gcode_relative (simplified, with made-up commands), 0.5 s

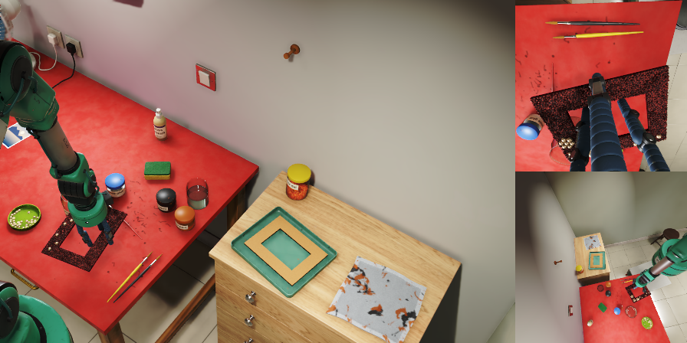R 495 123 160, 10 2 -99, -83 -56 -10, 56. Camera -252 -751 1660, 61 28 -74, 46 -89 3

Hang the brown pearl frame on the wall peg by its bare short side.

G91 G1 X30.9 Y-18.6 Z63.0 A-3.3 B-9.3 C18.2 S46.5
